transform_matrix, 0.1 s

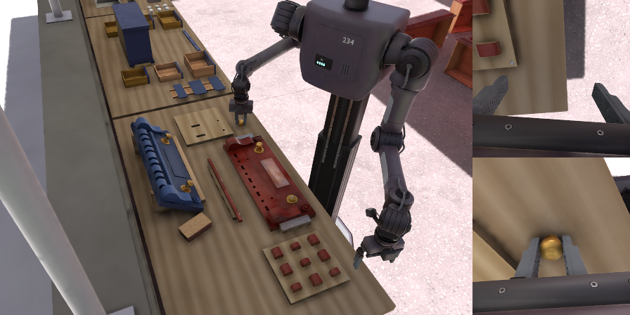R 31 -448 20, -1 0 -100, -50 87 1, 27. L 416 379 98, 0 0 -100, -77 64 0, 110. Base. Camera 1194 425 1137, -58 -45 -68, -62 79 1
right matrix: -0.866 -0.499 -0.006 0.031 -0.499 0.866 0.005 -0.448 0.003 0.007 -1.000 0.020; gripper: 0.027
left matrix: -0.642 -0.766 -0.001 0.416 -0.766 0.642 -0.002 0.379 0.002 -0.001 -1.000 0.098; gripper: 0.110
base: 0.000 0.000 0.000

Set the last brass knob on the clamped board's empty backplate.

right matrix: -0.867 -0.499 -0.005 0.032 -0.499 0.867 0.005 -0.448 0.002 0.007 -1.000 0.033; gripper: 0.000
left matrix: -0.642 -0.766 -0.001 0.416 -0.766 0.642 -0.004 0.379 0.004 -0.001 -1.000 0.098
